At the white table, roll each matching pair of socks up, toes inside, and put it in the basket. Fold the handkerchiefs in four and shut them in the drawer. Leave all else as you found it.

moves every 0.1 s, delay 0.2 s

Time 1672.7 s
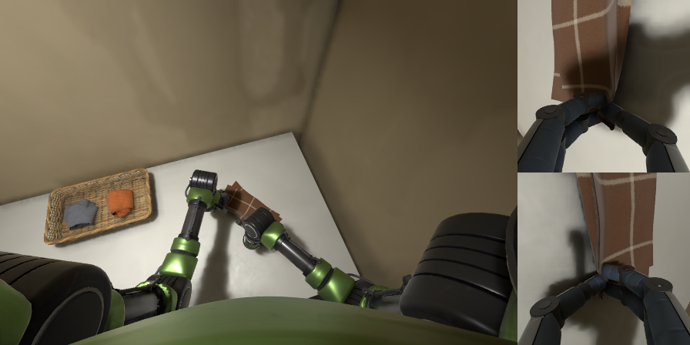C562 R505725306523590536554457572000t500494642i512506645m488507644e566652243 L464725338529590532446542428000t500506642i512494645m488495645e447652249 E497562

L500500499
hold
hold
L500499499
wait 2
R501500499
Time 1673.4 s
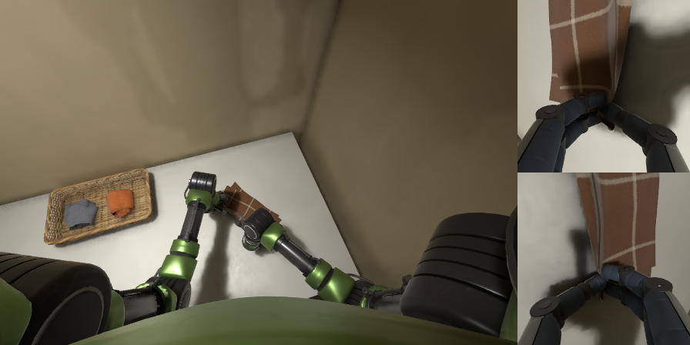C562 R505725305522591535555458573000t500494642i512506645m488507644e566652243 L463726337528591531445542428000t500506642i512494645m488495645e447652248 E497562

hold
hold
R501500500
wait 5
R499499498 L499499498
R499499497t500508497 Lt500491496
R498499496t500505499i500496499m500496499 L498499497500500501500t500495498i500505498m500504498
R498499496t500496502i500504501m500503501 L498499496t500503501i500497500m500496500
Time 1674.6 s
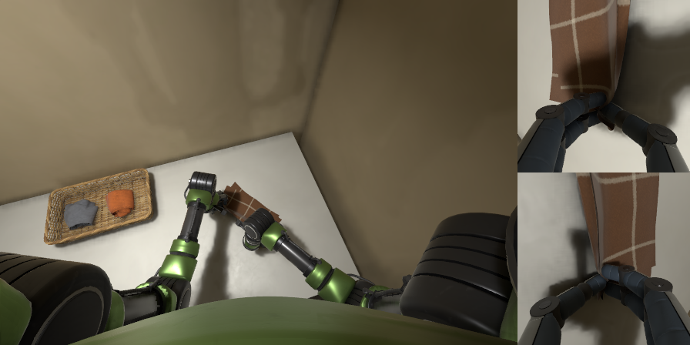C562 R505726305522591535555458573000t500494642i512506645m488507644e566652243 L463725337528591531445542428000t500506642i512494645m488495645e447652248 E497562

R497499496t500490503i500508502m500508502 L498499496t500509503i500491502m500491502
R497499496t500489503i500509502m500508502 L498499495499500500500t500510504i500491502m500491502
R497498495499500501500t500489502i500509501m500509501 L497498495t500511502i500490501m500490501
R496497494t500495501m500505501 L496497494499500501500t500506501i500495501m500495501
R496494493498500501500t500495500i500506500m500506500 L495494493499500501500t500506500i500494500m500494500
